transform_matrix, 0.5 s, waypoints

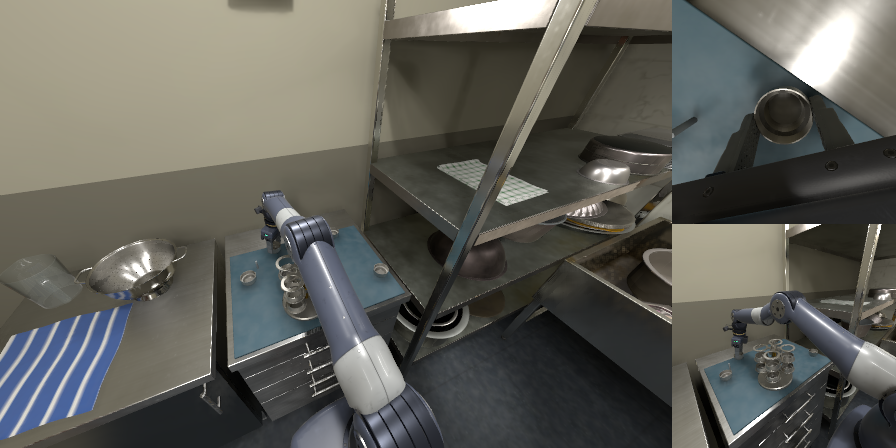R 742 100 39, 10 13 -99, 77 -64 -1, 53. Base. Camera 22 121 671, 73 -30 -61, -38 -93 0
matrix: 0.632 0.768 0.101 0.742 0.757 -0.640 0.132 0.100 0.166 -0.007 -0.986 0.039; gripper: 0.053
base: 0.000 0.000 0.000

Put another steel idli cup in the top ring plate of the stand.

matrix: 0.633 0.767 0.109 0.711 0.754 -0.642 0.137 0.098 0.175 -0.004 -0.985 0.116; gripper: 0.044
